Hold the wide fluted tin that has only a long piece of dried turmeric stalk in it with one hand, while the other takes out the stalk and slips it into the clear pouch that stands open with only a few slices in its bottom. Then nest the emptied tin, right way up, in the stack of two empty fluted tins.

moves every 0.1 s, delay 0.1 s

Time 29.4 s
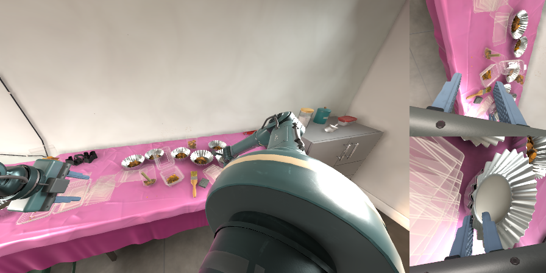C529 R534648422509581558512441580015e562548351 L406588327506581559508441580049e404573226

R500497498
R499493496
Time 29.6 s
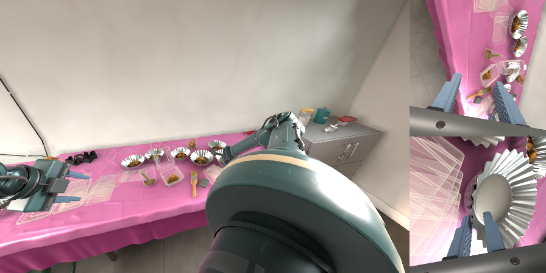C529 R534648422509581558512441580022e562548351 L406588327506581559508441580049e404573225

R498486492
R498479487500501500528
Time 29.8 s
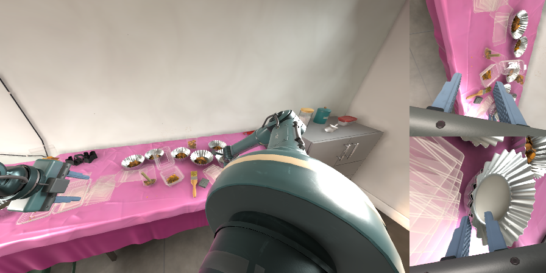C529 R533647421509581558512441580022e562546351 L406588327506581559508441580049e404573225

R497471482
R496466478
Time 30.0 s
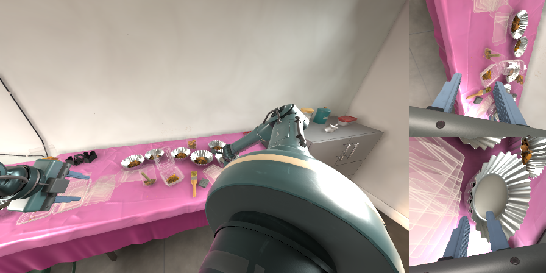C529 R533642419509581558512441580030e563541350 L406588327506581559508441580049e404573225

R497465479
R497467481
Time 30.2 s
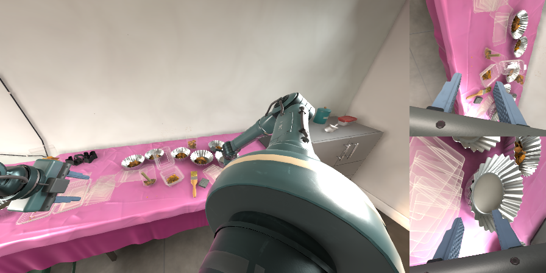C529 R532635414509581558512441580048e563532349 L406588327506581559508441580049e404573225

R497477486
R498486491
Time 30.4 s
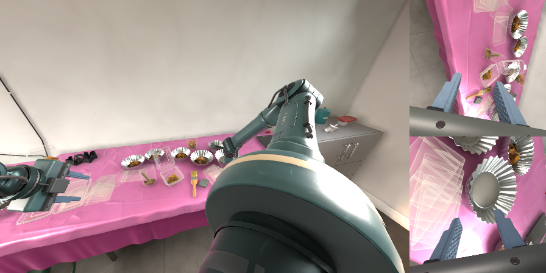C529 R532627410509581558512441580050e563523347 L406588327506581559508441580049e404573226

R500494496
R500498499
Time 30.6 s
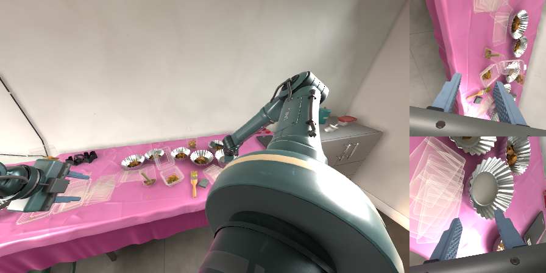C529 R531624407509581558512441580050e563520345 L406588327506581559508441580049e404573226

hold
hold
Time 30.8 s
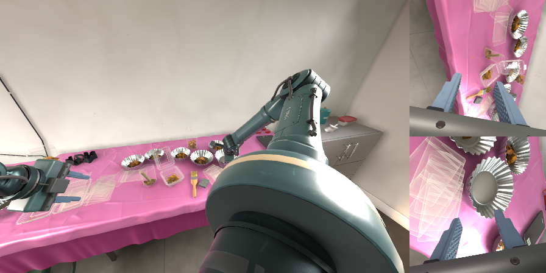C529 R531623407509581558512441580050e563519345 L406588327506581559508441580049e404573226

hold
hold
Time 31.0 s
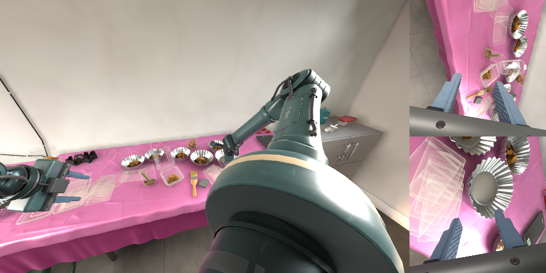C529 R531623407509581558512441580050e563519345 L406588327506581559508441580049e404573225

hold
hold
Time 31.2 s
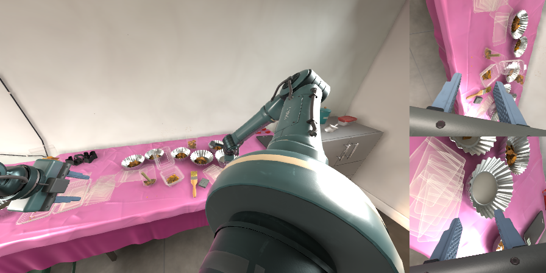C529 R531623407509581558512441580050e563519345 L406588327506581559508441580049e404573226

hold
hold
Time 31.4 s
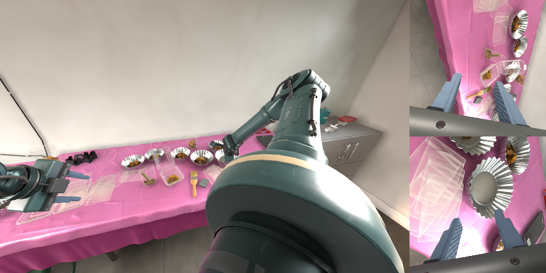C529 R531623407509581558512441580050e563519345 L406588327506581559508441580049e404573225

done
